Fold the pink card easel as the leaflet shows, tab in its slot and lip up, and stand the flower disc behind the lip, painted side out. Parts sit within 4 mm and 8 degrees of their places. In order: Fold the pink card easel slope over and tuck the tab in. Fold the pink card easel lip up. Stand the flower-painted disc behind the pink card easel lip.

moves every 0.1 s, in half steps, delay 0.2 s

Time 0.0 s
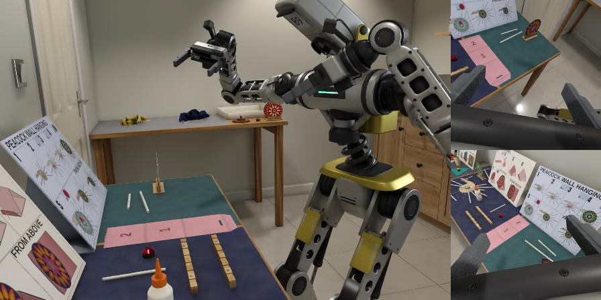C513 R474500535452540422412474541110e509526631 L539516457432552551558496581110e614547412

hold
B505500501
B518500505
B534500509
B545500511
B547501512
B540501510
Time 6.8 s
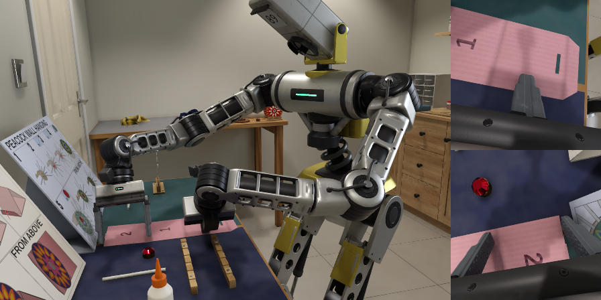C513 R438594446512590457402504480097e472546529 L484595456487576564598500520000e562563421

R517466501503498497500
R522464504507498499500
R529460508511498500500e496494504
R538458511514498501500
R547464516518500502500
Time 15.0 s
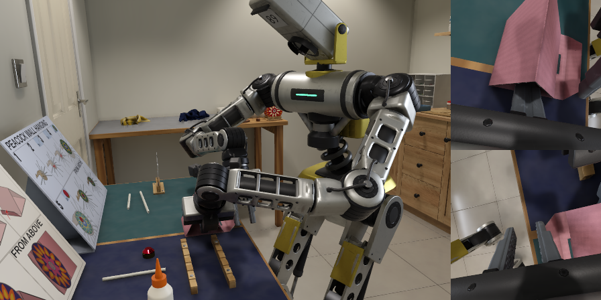C513 R508594461512591461402504479030e473560547 L483595456486576564598501520000e562563421

R479490495498500507500
R475494493497500511500
R475502493497500511500
R476510495498500510500
R479514495
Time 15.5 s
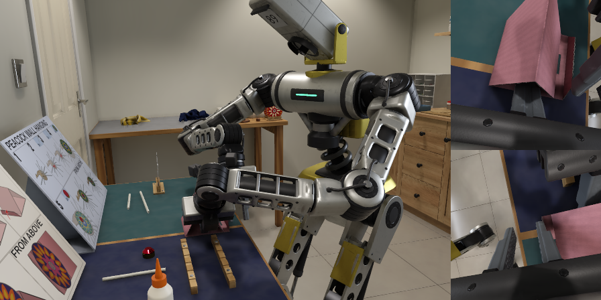C513 R503592460506591460402497479030e471557547 L483595456486576564598501520000e562563421

R486516497
R492512497
hold
R496508498
hold
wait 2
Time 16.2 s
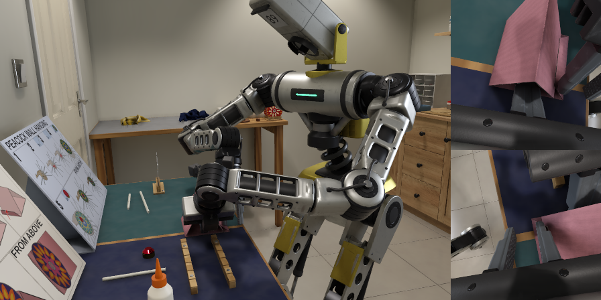C513 R501594459503591459402494479030e471558547 L483595456486576564598501520000e562563421

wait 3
R506496500500500497500
R514486503502500496500
R527480505
R532476508
R526464519499500499500
R513454534497500497500
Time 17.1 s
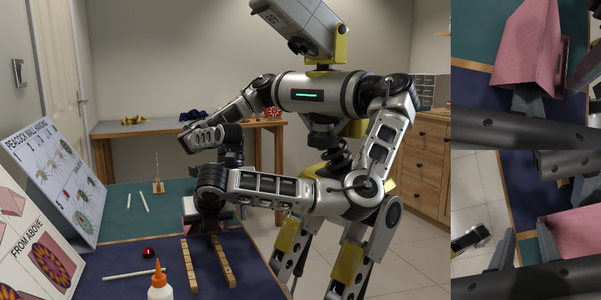C513 R505591460505591459402496479030e471557546 L483595456486576564598501520000e562563421

R491450555494500497500
R472448572494498497500
R460454580494498497500
R453460582493500495500
R451466583493500495500
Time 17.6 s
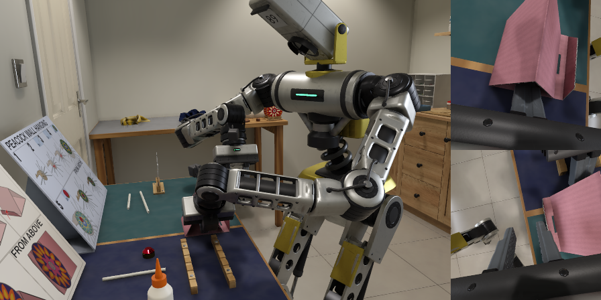C513 R505579473506590456402497479030e468553556 L483595456486576564598501520000e562563421

R450470584492498497500
R448472586492498497500
R448474586494500497500
R447478584494500497500
R444480584493498495500
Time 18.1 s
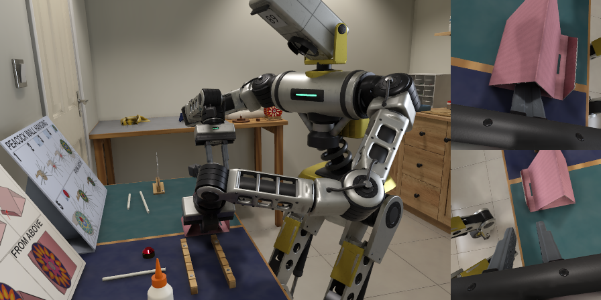C513 R490568499509585448402498479030e475536599 L483595456486576564598501520000e562563421

R443480585493498495500
R443480585493500498500
R443480585493500498500e582414547
R443482585493500498500e570444531
R443482585492498497500
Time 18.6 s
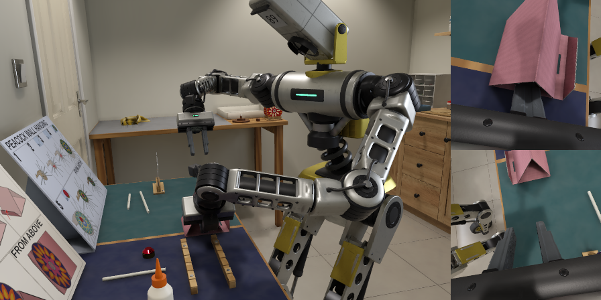C513 R476562523512581443402499479030e498508622 L483595456486576564598501520000e562563421

R446486583493498495500
R458490566496498498500
R468492545497498500500
R482496522499500499500
hold
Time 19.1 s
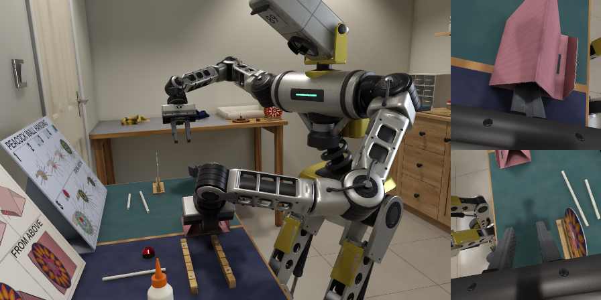C513 R462557544514577437402499478030e508503626 L483595456486576564598501520000e562563421

R500502500
hold
R494502497 L504520499
R469502485 L504512499
R444500475 L504502499
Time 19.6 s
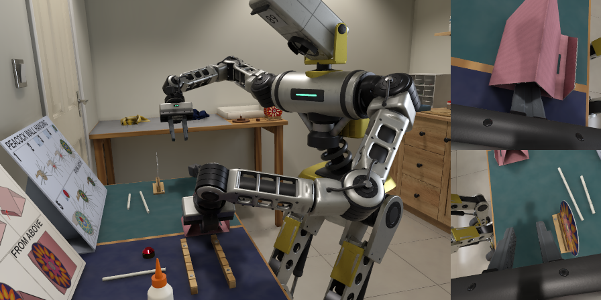C513 R461557546514576437402500478030e508503626 L483595456486576564598501520000e562563421

R436504472 L506492495497502497500
R439510472 L506480489
R449522477 L505472476
R461534481 L510468464
R478536491 L521460461503500503500
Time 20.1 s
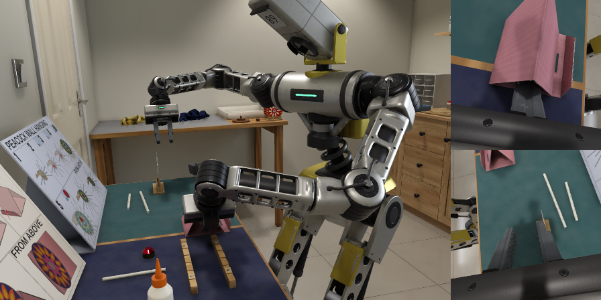C513 R446558540514576437403500478030e493514619 L484592454487577563598500520000e562561419

R492532497 L532450467504502504500
R500524500 L543440479505502506500
R500518500500502500493 L549430491505500509500e543500476
L552430501505500509500e542502480
R500502500500500500493 L551434508507500507500
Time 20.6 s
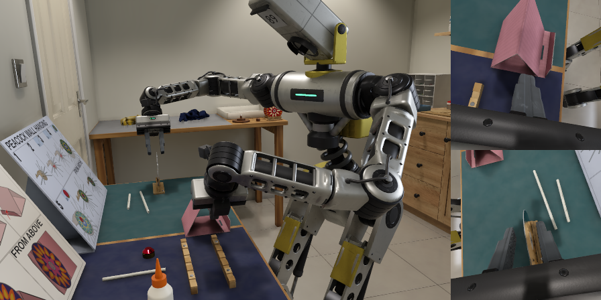C513 R442567538514577437402500478028e490517618 L492578446484574565598504519000e571559412

L538450509505500506500
R500502500500500500493 L525466507503502503500
L513484505
R500500500500500500497
hold
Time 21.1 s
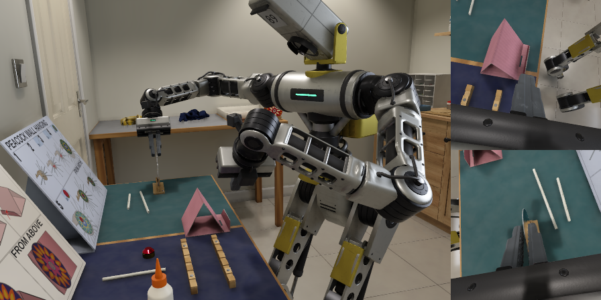C513 R442567538514576437402500478009e490517618 L503564447480571568598509519000e578558409

R500500500501500501497
hold
R500500500500500500500
R500498500
R500484500
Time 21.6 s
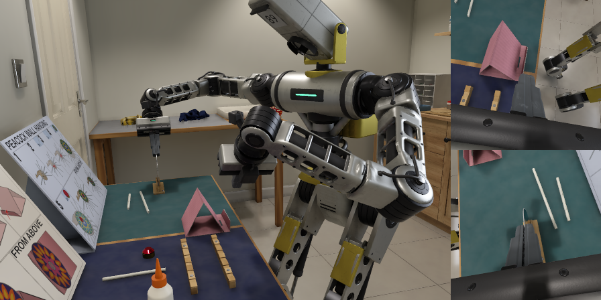C513 R442567538514577437402500479000e490517618 L503564447480571568598509519000e578558409

R504468499
R519464488500500497500
R538468473500500492500
R550474454502500487500
R556480437503500486500
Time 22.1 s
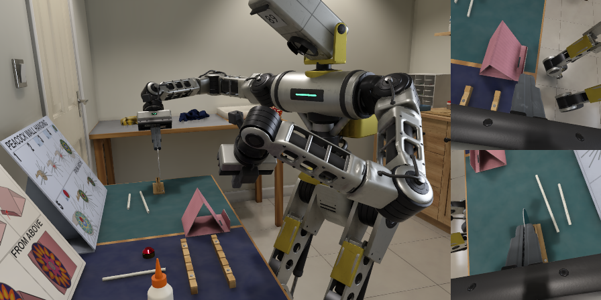C513 R445561536515577437402501479000e491516618 L503564447480571568598509519000e578558409

R557484426503500486500
R554486423502500485500
R550488421502500485500
R549490420503502486500
R547494418503502486500
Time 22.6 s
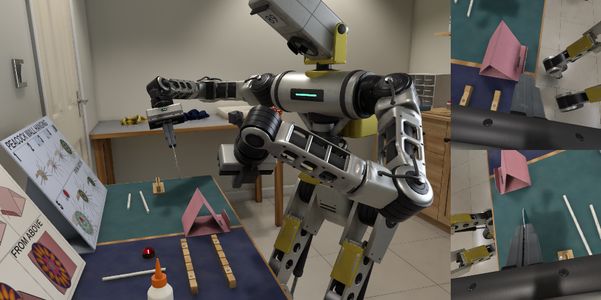C513 R460556517525576440403515479000e484523613 L503564447480571568598509519000e578558409

R544496418502500485500e456534435
R543500417502500485500
R539502415502502487500 L500498500
R536508415502502487500
R533512415502500485500
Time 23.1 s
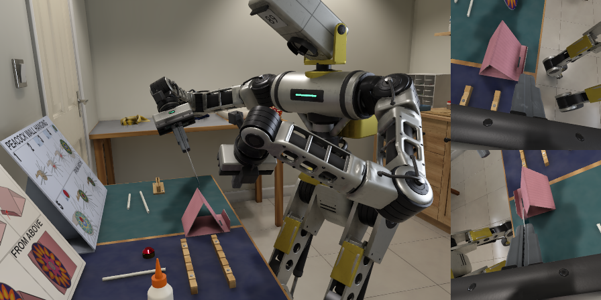C513 R473555492536573442407530481000e470535591 L503564447480571568598509519000e578558409

R528520415502500485500
R522526417503502486500
R511530430502502487500
R502534443502500490500
R497530462500500494500
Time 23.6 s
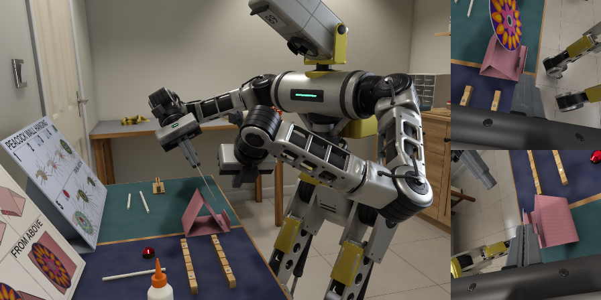C513 R480561469545569444412543482000e465543569 L503564447480571568598509519000e578558409

R498520477499502496500
hold
R499502499500500500500
hold
hold
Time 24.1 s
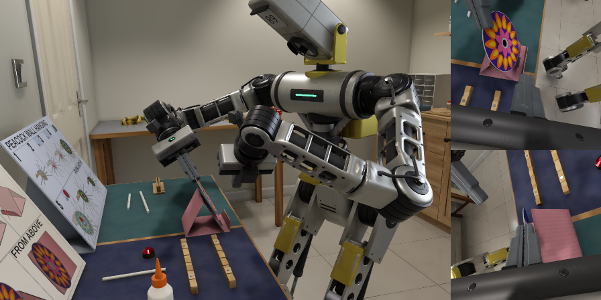C513 R480565463548568444413547483000e465546563 L503564447480571568598509519000e578558409

R503510500500500497500
R506520500502500496500
R506522500502500493500
R503520500500500494500
R501516499500500494500
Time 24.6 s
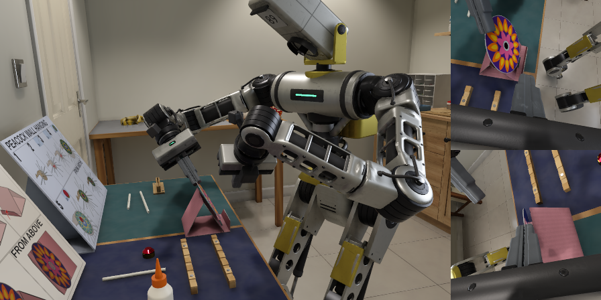C513 R480569463550567444415550483000e466547563 L503564447480571568598509519000e578558409

R500514500502500493500
R500512500503500494500
R499510499502500496500
hold
R500502500499500499517
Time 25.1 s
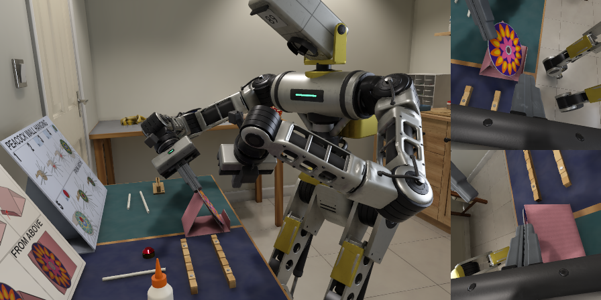C513 R480573463553565445418554484000e466549562 L503564447480571568598509519000e578558409

hold
hold
hold
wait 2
R490486498 L506494500500500500511
R480470496501500501506 L514488501500500500522
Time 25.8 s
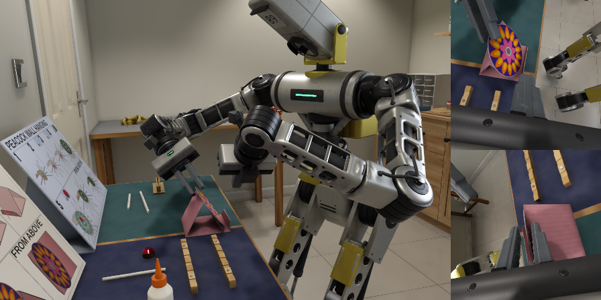C513 R480573463554564445418555483017e467550563 L503564447480571568598509519000e578558409

R475460499502498509500 L517486501
R472458505503496519510 L514486501500500500511
R470454514506496527500 L514484501
R472452526506496533511 L514484501501500501511
R477454537506494536500 L516484499
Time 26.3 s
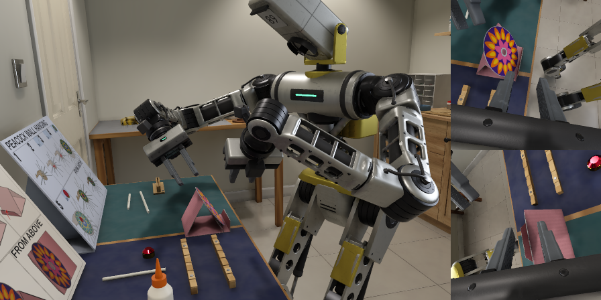C513 R473562464546572448412544483033e464542560 L507560448480571568598509519033e580557407

R483458543507494534506 L515486502500500500506
R487468539507496529500 L513488502
R492478529505498520500 L508492500
R497488514501498510500 L504496499
R498496504
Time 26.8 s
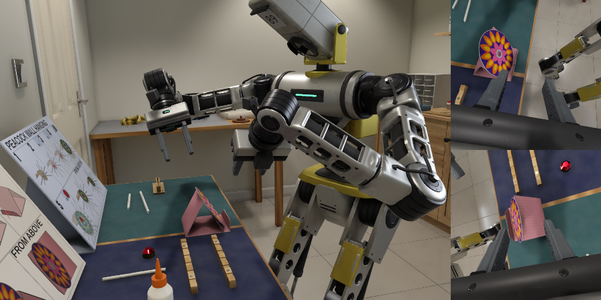C513 R469553473526584453404520481050e462533565 L510557448480571568598509520050e582557406

hold
hold
hold
hold
hold
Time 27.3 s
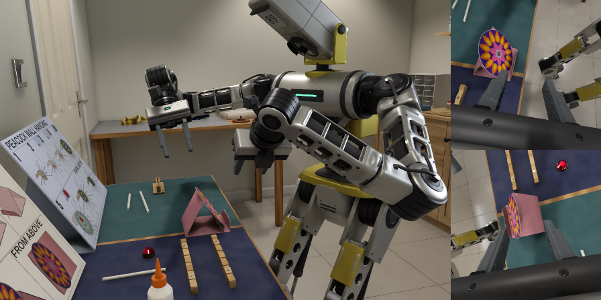C513 R469552475525585454403517480050e462532567 L511556448480571568598509519050e582557406

hold
hold
hold
hold
hold
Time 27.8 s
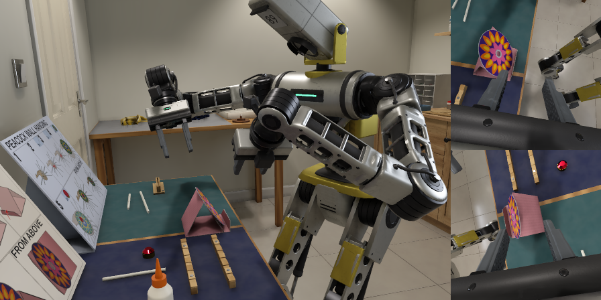C513 R469552475525585454403517480050e462532566 L511556448480570568598509519050e582557406

done
